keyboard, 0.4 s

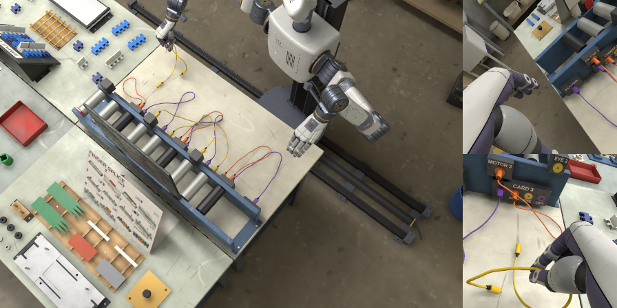R -343 1708 1236, 15 95 -28, -88 0 -47, 0, tips 14 43 125, 18 52 126, 7 45 62, -10 43 56, -22 42 51. L 206 1463 653, 0 100 0, 76 0 65, 96, tips 15 12 123, 21 -106 124, 4 -106 125, -13 -107 122, -28 -104 102. Base. Camera 1880, -3 93 38, 100 3 0

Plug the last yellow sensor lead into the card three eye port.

R> d5 f48 w36 i2 e1 j1
